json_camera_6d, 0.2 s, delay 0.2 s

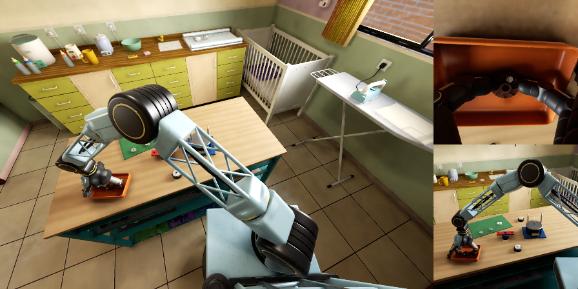R -564 224 804, -6 61 79, -100 0 -8, 34, tips 0 -30 157, 30 105 171, 0 27 160, -30 106 171. Camera 783, 0 -61 -79
{"arm": {"position": [-0.564, 0.224, 0.804], "rotation": [0.046, 0.793, -0.607, -0.997, -0.002, -0.078], "gripper": 0.034, "thumb": [0.000, -0.030, 0.157], "index": [0.030, 0.105, 0.171], "middle": [0.000, 0.027, 0.160], "ring": [-0.030, 0.106, 0.171]}}

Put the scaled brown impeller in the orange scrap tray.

{"arm": {"position": [-0.564, 0.225, 0.804], "rotation": [0.047, 0.793, -0.607, -0.997, -0.002, -0.080], "gripper": 0.031, "thumb": [0.000, -0.030, 0.157], "index": [0.030, 0.107, 0.170], "middle": [0.000, 0.026, 0.160], "ring": [-0.030, 0.107, 0.170]}}
